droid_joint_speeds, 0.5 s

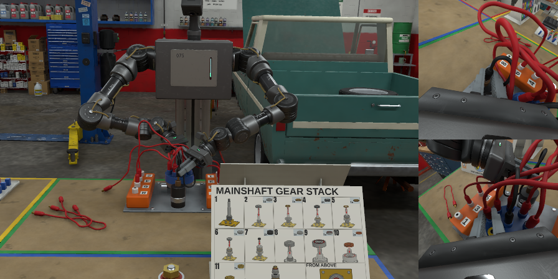R joints 48 33 -111 126 37 -52 -141, 420 -25 148, 62 60 -50, 69 -72 0, 15. L joints 63 23 -98 92 -9 -17 -109, 576 -53 147, 41 -75 -51, -87 -48 1, 15. Torso joints 924. Base. Camera 2130 -23 697, -96 5 -26, 4 100 2

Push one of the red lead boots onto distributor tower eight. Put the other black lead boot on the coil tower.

[-0.01, 0.00, 0.00, -0.04, -0.02, 0.03, 0.03, 1.00, -0.02, -0.02, -0.01, -0.05, 0.02, 0.02, -0.02, 1.00, 0.000, 0.000, 0.000, 0.000]
